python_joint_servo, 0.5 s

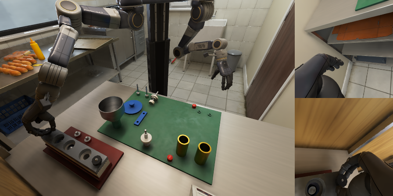R joints 67 98 -124 60 74 -57 88, 477 -655 922, 0 0 -100, 14 -99 0, 22, tips 15 29 124, 24 66 125, 6 65 125, -10 42 56, -22 41 51. L joints 18 -23 10 130 17 -78 -25, 302 270 833, -9 0 -100, -100 0 9, 96, tips 15 12 123, 21 -106 124, 4 -106 125, -13 -107 122, -28 -104 102. Torso joints 590. Base. Camera 898 -341 1321, -76 17 -63, 26 96 -6
right.servo_j([1.170, 1.702, -2.163, 1.039, 1.293, -0.995, 1.527])
right.gripper.move(0.022)
right.move_thumb(0.015, 0.029, 0.124)
right.move_index(0.024, 0.066, 0.125)
right.move_middle(0.006, 0.065, 0.125)
right.move_ring(-0.010, 0.042, 0.056)
right.move_little(-0.022, 0.041, 0.051)
left.servo_j([0.310, -0.401, 0.169, 2.265, 0.305, -1.362, -0.437])
left.gripper.move(0.096)
left.move_thumb(0.015, 0.012, 0.123)
left.move_index(0.021, -0.106, 0.124)
left.move_middle(0.004, -0.106, 0.125)
left.move_ring(-0.013, -0.107, 0.122)
left.move_little(-0.028, -0.104, 0.102)
torso.move(0.590)
base.move(0.000, 0.000, 0.000)

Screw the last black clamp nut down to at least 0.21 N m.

right.servo_j([0.826, 1.541, -2.136, 0.410, 1.456, -1.502, 1.888])
right.gripper.move(0.007)
right.move_thumb(0.016, 0.041, 0.121)
right.move_index(0.023, 0.061, 0.124)
right.move_middle(0.006, 0.060, 0.123)
right.move_little(-0.021, 0.041, 0.051)
left.servo_j([0.310, -0.406, 0.168, 2.264, 0.306, -1.356, -0.439])
torso.move(0.591)
